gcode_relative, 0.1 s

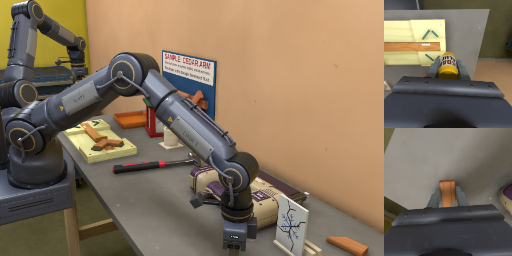R 379 -656 881, 0 0 -100, 65 76 0, 37. L 369 556 1042, 0 0 -100, 10 100 0, 40. Base. Camera -51 -1170 1411, 50 81 -31, 85 -52 1

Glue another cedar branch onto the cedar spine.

T1 G91 G1 X0.3 Y0.5 Z5.5 A0.0 B0.0 C0.0 S31.1
T2 G91 G1 X0.0 Y0.0 Z0.0 A0.0 B0.0 C0.0 S36.4
